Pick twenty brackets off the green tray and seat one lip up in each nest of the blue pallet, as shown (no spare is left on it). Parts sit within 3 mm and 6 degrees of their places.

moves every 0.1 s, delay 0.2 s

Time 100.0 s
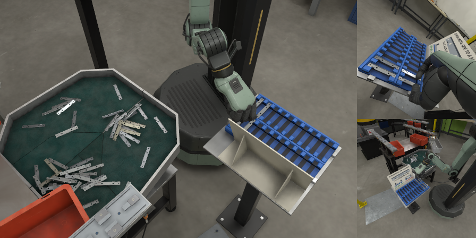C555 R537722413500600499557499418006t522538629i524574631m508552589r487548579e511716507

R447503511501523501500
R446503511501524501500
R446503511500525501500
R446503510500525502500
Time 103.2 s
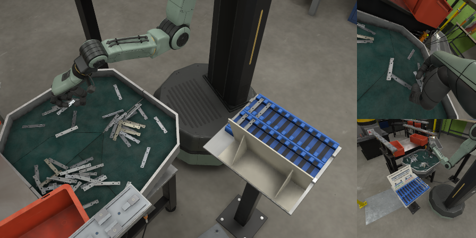C555 R398745435499600500400499493006t522539629i524574631m508553590r487548580e489712497

R500516490499500502500
R500514495
R501511499
R500506500
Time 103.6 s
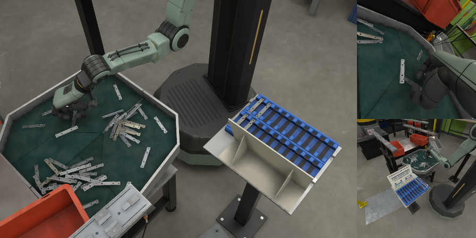C555 R398752428497600500400497493006t522539629i524574631m508553590r487548580e489711494

R500502500
hold
Rt500501500i500498500
Rt500504500i500495500
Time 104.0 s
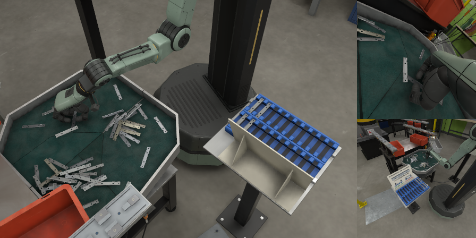C555 R398755427496600499400496493006t522539629i524574631m508553590r487548580e490711495

hold
Rt500504500i500495500
Rt500503500i500495500
hold
Rt500499499i500499499
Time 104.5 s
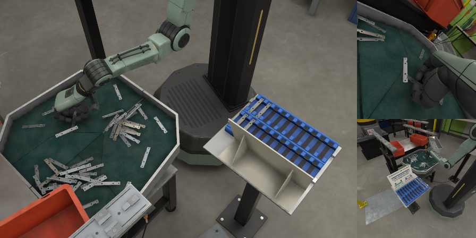C555 R398755427496600499400496493000t522542629i524569631m508553590r487548580e490711495

Rt501502498i501497498m500500498r500500498
Rt501504497i501495497m500499496r500500496
Rt501505498
Rt501506498m500500496r500500496
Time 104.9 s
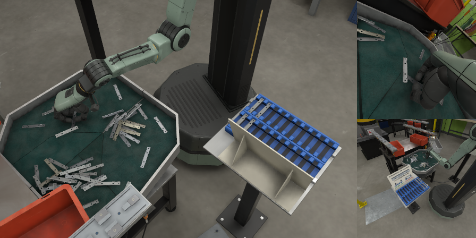C555 R398755427496600499400496493000t522542628i525568630m508553589r487548579e490711495

R499499501i501494498m500500496r500500497
R497496502m500500496r500500497
R494494503m500500496r500501497
R493492503
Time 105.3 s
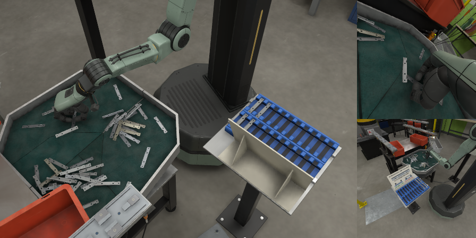C555 R398755427496600500400496493000t522542629i525568631m508552583r487548574e490711495

R495489503i501495497m500500496r500501497
R496485502
R497481501m500501497r500501497
R499481501
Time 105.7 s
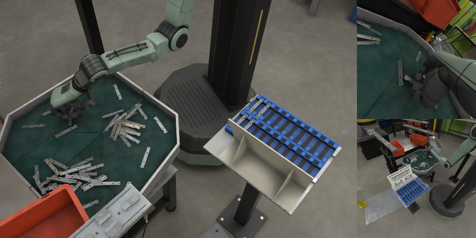C555 R395749429496600499400496493000t522542629i525568631m508552578r487549570e488711494

R500488501
Rm500501499r499502499
hold
hold
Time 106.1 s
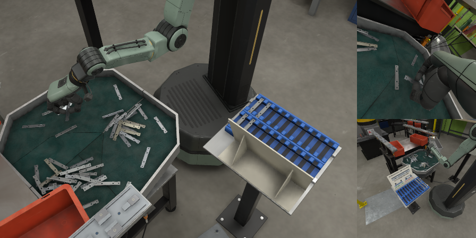C555 R395744429496600499400496493000t522542629i525567631m508553577r487550568e487710493

R513496498500499500500
R528492496500497500500
R538489496500492500500
R545487495500487499500
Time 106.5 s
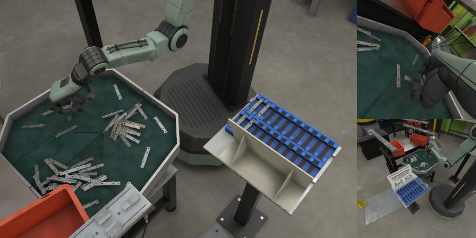C555 R399743428496600499400496492000t522542629i525567631m508554576r486552567e488711494

R548486494500484499500
R550486495500483499500
R549487495500482499500
R547487495500481499500
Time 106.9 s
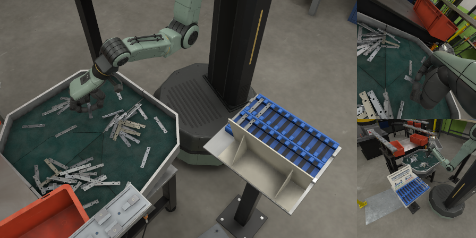C555 R422736426496600498405496469000t522542629i525567631m508554576r486552567e500715503

R546488494500481499500
R545489494500481499500
R543490495500481499500
R542491495500481499500
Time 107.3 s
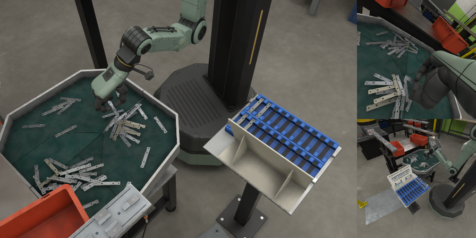C555 R440731424496600498416495446000t522542629i525567631m508554576r486552567e506716508

R542492495500481499500
R542493495500482498500
R541494495500482498500
R541495495500481499500
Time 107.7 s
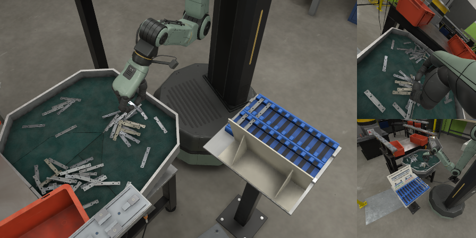C555 R459727422497600497434496425000t522542629i525567631m508554576r486552567e510716514

R541496495500481499500
R541496495500481499500
R541497495500481499500
R541498495500481498500
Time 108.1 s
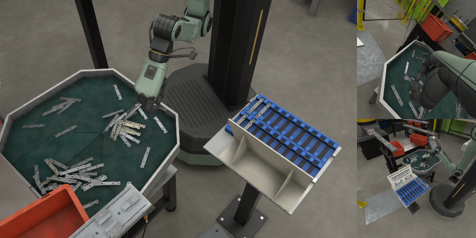C555 R477725420498600497458496409000t522542629i525567631m508554576r486552567e512716518

R541499495500481498500
R540499495500481499500
R541498495500482499500
R542498495500482499500
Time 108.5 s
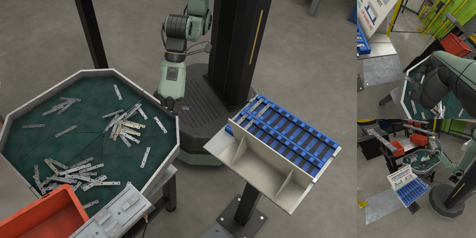C555 R495724418500600497485497401000t522542629i525567631m508554576r486552567e512716520

R542498495500481499500
R543498495500481498500
R545498495500481498500
R546499496500481499500
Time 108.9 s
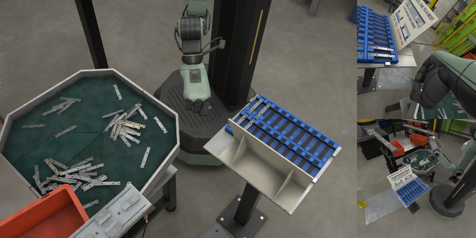C555 R514723417500600497514497401000t522542629i525567631m508554576r486552567e511716518

R547499497500481499500
R548498497500481498500
R550499498500482498500
R552499499500482499500
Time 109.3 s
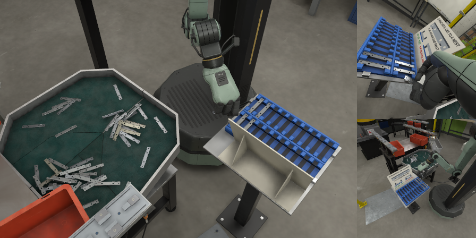C555 R535723415501600498541497409000t522542629i525567631m508554576r486552567e511716513

R551499501500483499500
R548500502500485498500
R542506502500489498500
R534511502500493499500
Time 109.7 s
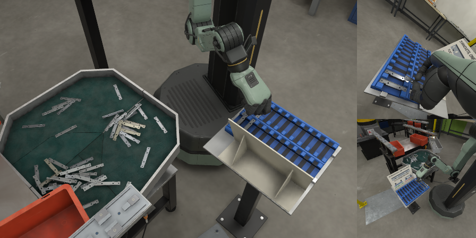C555 R557722416502600499563498423000t522542629i525567631m508554576r486552567e514715505

R525514502
R518514501
R509509500
R502503500
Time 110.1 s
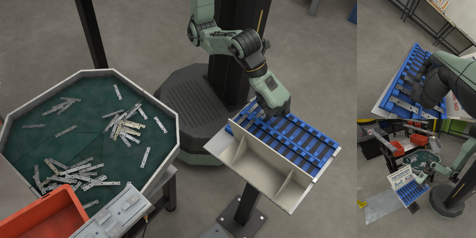C555 R571728417503600499570497429000t522542629i525567631m508554576r486552567e516715504

hold
hold
R500503500500500499500
R500507500501499498500
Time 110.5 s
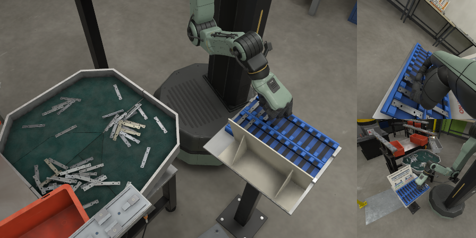C555 R572729417503600499570497428000t522542629i525567631m508554576r486552567e516715504

R500508500
R500506500
R500504500
R500503500t501505497i500497498
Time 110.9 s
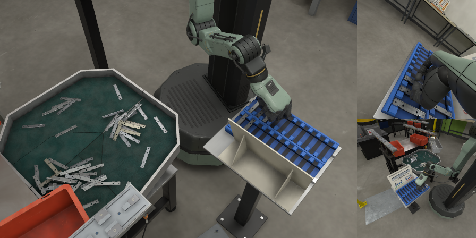C555 R572732417505600500570496429000t522542629i525567631m508554576r486552567e516715505

Rt500502499i500499499
Rt500499500i501500500
R500502500i500501500
Rt500498501
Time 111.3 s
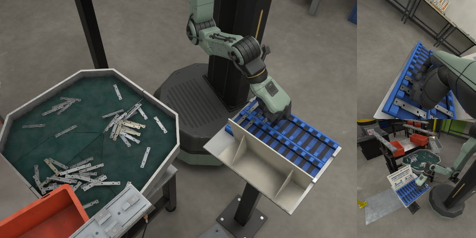C555 R572732417505600500570496429000t522542628i524568631m508554576r486552567e515715506

Rt500498501i499502500
Rt500495501i500503500
Rt500494501
Rt500494501
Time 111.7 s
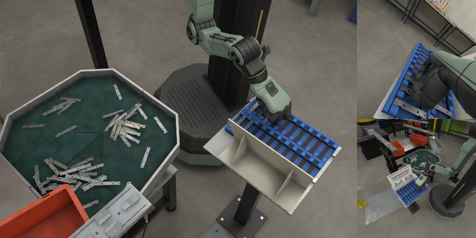C555 R572732417505600500570496429001t522542628i524570631m508554576r486552567e515715506

Rt500495502
Rt500495502
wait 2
R499497502
R497490502500500501500t500497502i499503500m500498514r501496512
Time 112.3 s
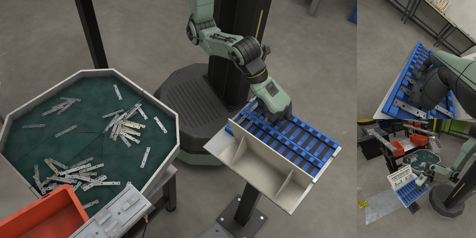C555 R572732417505600500570496429006t522537628i525572631m508554576r486552567e516715506

R490482501500500503500t500502500
R481478500500500504500t500504500i499502500r501497509
R468482501500501503500r500500503
R456488501t500502500
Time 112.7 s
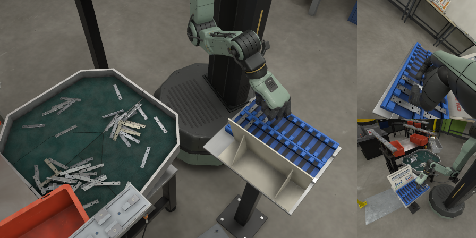C555 R567725417501600500570499429007t522537629i524574631m508552589r487548579e516715503

R449494501
R446499501501501501500
R446501501501502501500
R446500501
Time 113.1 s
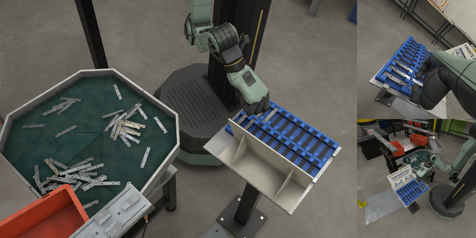C555 R549722418501600500570499428005t522538629i524574631m508552590r487548579e513715504

R445501501500501501500
R445501500500502501500
R445502499
R445502498501502501500
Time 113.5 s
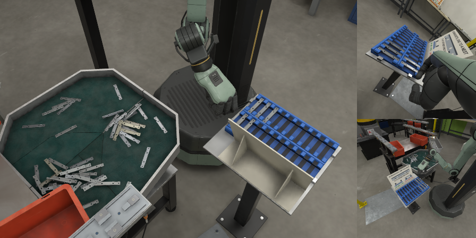C555 R525722418501600499568499427005t522539629i524574631m508552590r487548579e510716506

R446502498
R446502499501501502500
R445502498500502502500
R445503498500502501500
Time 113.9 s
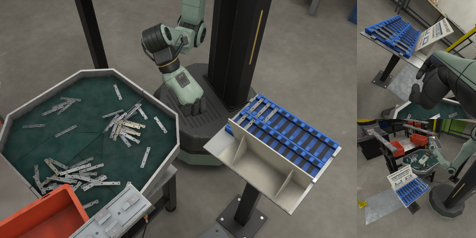C555 R500723417501600500566499425005t522539629i524574631m508552590r487548579e505715502

R445503498501502501500
R445503497501502501500
R445503497500502501500
R445503497
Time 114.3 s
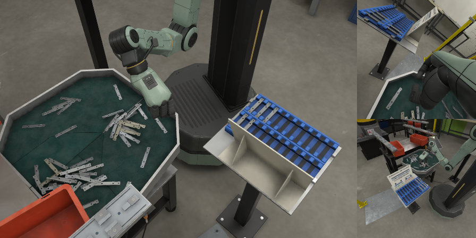C555 R476724416501600500564499423005t522539629i524574631m508552590r487548579e497713496

R446503497500502501500
R446504497
R446504498500502501500
R446505498
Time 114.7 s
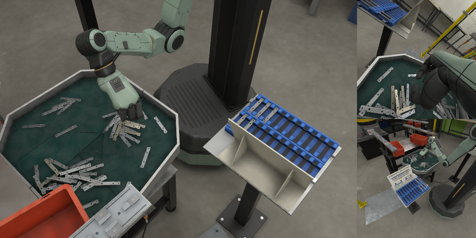C555 R452726414501600500562499421005t522539629i524574631m508552590r487548579e485709489

R446506497500501501500
R445506497500502502500
R446506497500502502500
R447507498500502501500
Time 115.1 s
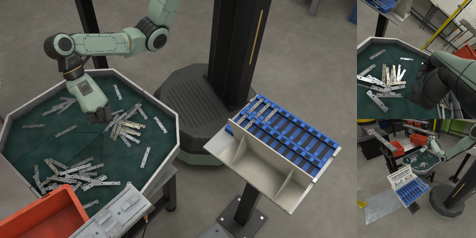C555 R428729413501600500560499420005t522539629i524574631m508552590r487548579e470702484

R449507498
R452506497
R457505497500501502500
R462505498
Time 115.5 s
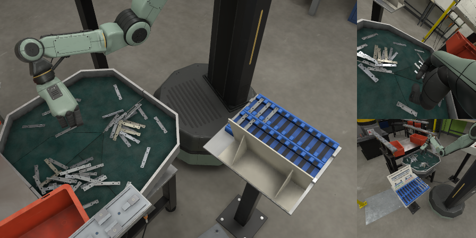C555 R405732412501600500559499419005t522539629i524574631m508552590r487548579e455691480

R469504499
R476503498499501501500
R486501498
R495500500
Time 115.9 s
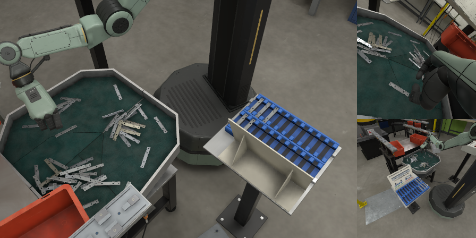C555 R389734411501600500558500419005t522539629i524574631m508552590r487548579e442678476

hold
hold
R506511503
R512523507499500500500
